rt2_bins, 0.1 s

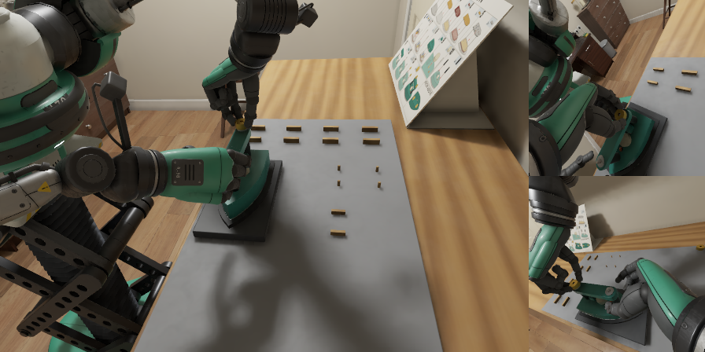R 447 -58 131, -1 82 -58, 100 1 0, 29, tips 15 17 125, 15 76 125, 6 44 74, -10 41 66, -21 39 60. L 447 59 146, 0 0 -100, 81 -58 0, 17, tips 16 -31 124, 23 -63 125, 6 -62 125, -10 -43 56, -22 -42 51. Base. Camera 615 -492 442, -19 78 -60, 98 18 -9

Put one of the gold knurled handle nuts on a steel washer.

0 128 131 126 128 128 128 180 128 128 128 128 128 128 128 128 128 128 128 128 128 128 128 128 128 128 128 128 128 250 128 128 128 128 128 128 128 128 128 128 128 128 128 128 128 128 128 128
